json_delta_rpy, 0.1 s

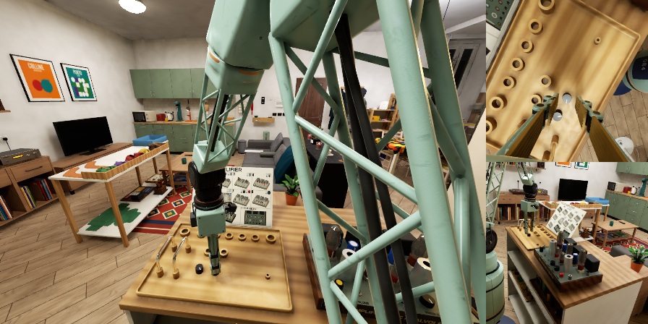R 537 149 946, -1 -1 -100, -100 4 0, 46. Base. Head -17 20. Camera 69 183 1485, 90 -27 -34, -29 -96 0

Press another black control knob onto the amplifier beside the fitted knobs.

{}
